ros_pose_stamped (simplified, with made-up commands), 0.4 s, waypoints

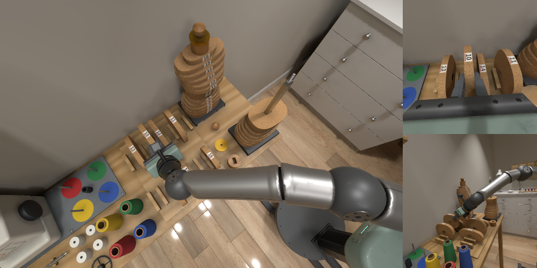R 754 478 130, 81 1 -59, 1 -100 0, 19. Base. Camera 505 450 756, 28 -19 -94, -61 -79 -2
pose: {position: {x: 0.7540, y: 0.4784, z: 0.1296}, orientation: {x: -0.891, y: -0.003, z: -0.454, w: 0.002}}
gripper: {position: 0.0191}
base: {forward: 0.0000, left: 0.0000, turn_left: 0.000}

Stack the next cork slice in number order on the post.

pose: {position: {x: 0.7340, y: 0.4546, z: 0.2244}, orientation: {x: -0.847, y: -0.086, z: -0.524, w: -0.012}}
gripper: {position: 0.0000}
base: {forward: 0.0004, left: 0.0000, turn_left: 0.000}
